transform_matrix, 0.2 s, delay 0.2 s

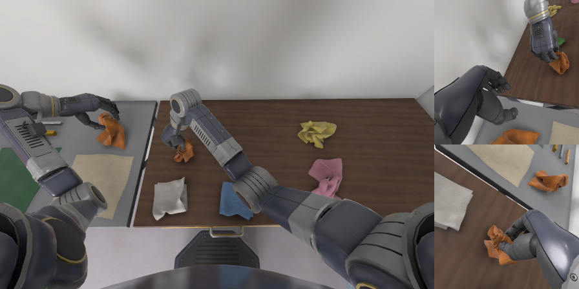R 460 140 885, -3 -28 -96, 11 95 -28, 4, tips 16 41 124, 16 60 125, 3 59 125, -13 53 122, -28 55 110. L 495 372 1002, 15 -19 -97, -61 75 -25, 40, tips 15 -19 125, 21 -74 126, 4 -75 125, -12 -75 122, -28 -77 109. Base. Head 0 57. Camera 103 2 1471, 54 0 -84, 0 -100 0
right matrix: -0.994 0.106 -0.026 0.460 0.108 0.954 -0.281 0.140 -0.005 -0.282 -0.959 0.885; gripper: 0.004; thumb: 0.016 0.041 0.124; index: 0.016 0.060 0.125; middle: 0.003 0.059 0.125; ring: -0.013 0.053 0.122; little: -0.028 0.055 0.110
left matrix: -0.779 -0.609 0.150 0.495 -0.627 0.754 -0.195 0.372 0.005 -0.246 -0.969 1.002; gripper: 0.040; thumb: 0.015 -0.019 0.125; index: 0.021 -0.074 0.126; middle: 0.004 -0.075 0.125; ring: -0.012 -0.075 0.122; little: -0.028 -0.077 0.109
base: 0.000 0.000 0.000
head: -0.001 1.001

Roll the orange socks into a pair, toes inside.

right matrix: -1.000 0.025 0.007 0.467 0.021 0.949 -0.315 0.138 -0.014 -0.314 -0.949 0.891; gripper: 0.000; thumb: 0.020 0.076 0.103; index: 0.019 0.037 0.116; middle: 0.005 0.049 0.121
left gripper: 0.039; ring: -0.012 -0.076 0.122; little: -0.028 -0.078 0.109
